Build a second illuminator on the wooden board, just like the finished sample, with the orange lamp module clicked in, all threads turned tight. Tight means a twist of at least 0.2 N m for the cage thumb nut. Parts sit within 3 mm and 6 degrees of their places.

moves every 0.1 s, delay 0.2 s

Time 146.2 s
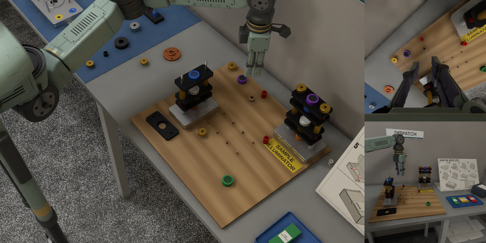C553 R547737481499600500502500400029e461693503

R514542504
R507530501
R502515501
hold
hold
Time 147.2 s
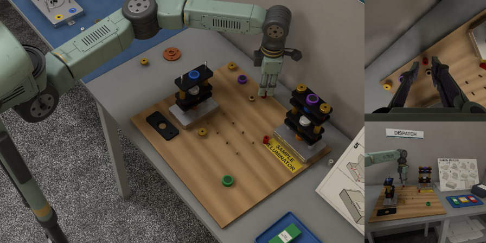C553 R558760484501600500502500400029e469705498

R500508500
R500504500
hold
hold
hold
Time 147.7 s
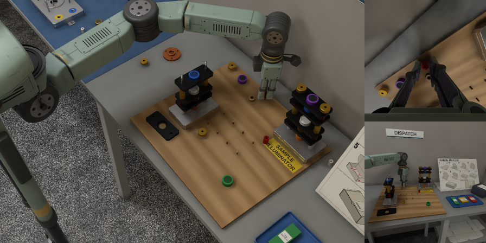C553 R558765484500600500502500400016e469707499

hold
hold
R500491500
R499479500
R497461499
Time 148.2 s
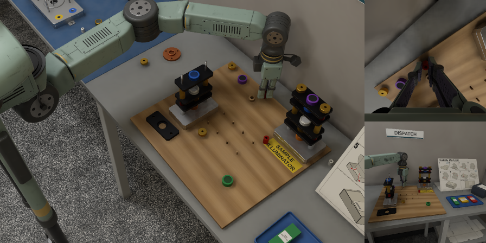C553 R558765484500600500502500400013e469707499

R493449498500501500500
R486444495e494476502
R480446493500502501500
R472449491500502501500
R465453489500502501500
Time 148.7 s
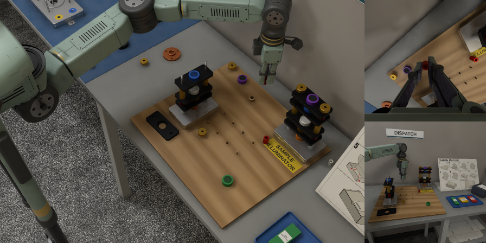C553 R555745483501600500501500400013e467698499

R458460487500502501500
R454467485499502501500
R450474484499502501500
R447479483499502501500
R445485482499502501500
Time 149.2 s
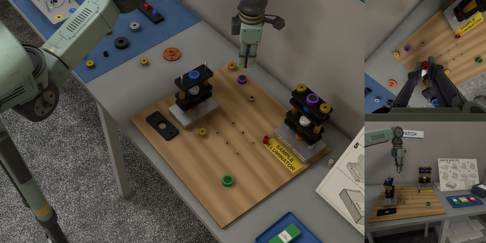C553 R537723477501600501497501400013e455687506

R444489482
R443493482500501502500
R446496482500501502500
R457498486499501501500
R470500490499501501500
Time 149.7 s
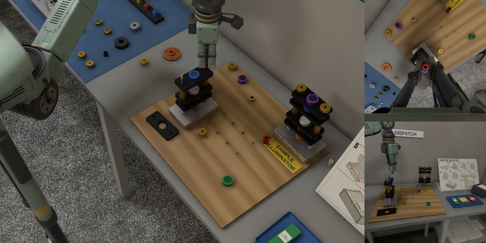C553 R509715468501600501495501400013e437682515

R484501495
hold
hold
hold
R500502500
